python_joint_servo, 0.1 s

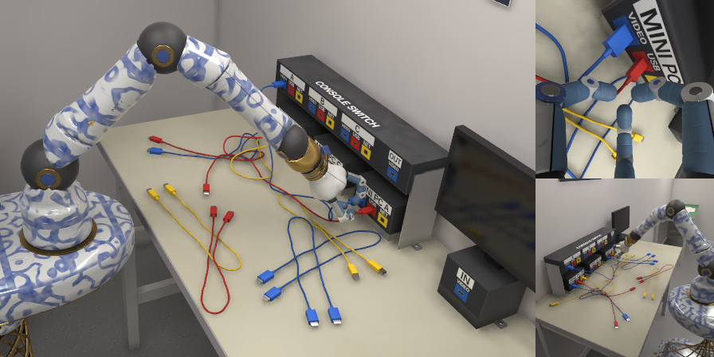R joints 17 36 -5 97 57 10 -9, 679 -207 63, 64 -14 -75, 28 -87 40, 18, tips 0 -18 132, 14 8 132, -15 8 132. Torso joints 499. Base. Camera -122 -1173 909, 43 73 -53, 88 -47 7
arm.servo_j([0.298, 0.634, -0.086, 1.699, 0.998, 0.169, -0.158])
arm.gripper.move(0.018)
arm.move_thumb(0.000, -0.018, 0.132)
arm.move_index(0.014, 0.008, 0.132)
arm.move_middle(-0.015, 0.008, 0.132)
torso.move(0.499)
base.move(0.000, 0.000, 0.000)

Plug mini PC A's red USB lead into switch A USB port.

arm.servo_j([0.166, 0.515, -0.216, 1.831, 0.970, 0.164, -0.039])
arm.gripper.move(0.019)
arm.move_thumb(0.000, -0.017, 0.132)
arm.move_index(0.015, 0.009, 0.132)
